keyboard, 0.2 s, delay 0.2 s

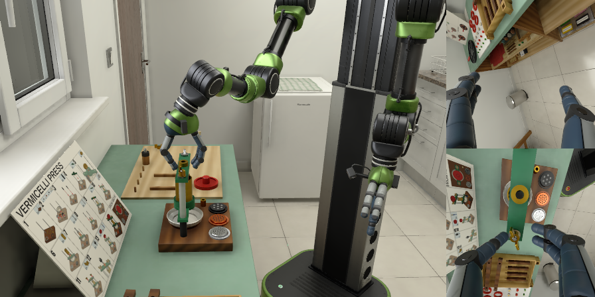R -99 430 971, 5 100 2, 96 -5 26, 38, tips 0 -29 146, 12 26 146, -12 26 146. L 365 516 820, -34 70 -63, 33 71 62, 126, tips 0 75 145, 12 -74 147, -12 -74 147. Base. Camera 683, 0 37 93, 100 -1 0

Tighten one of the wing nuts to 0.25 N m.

R> x2
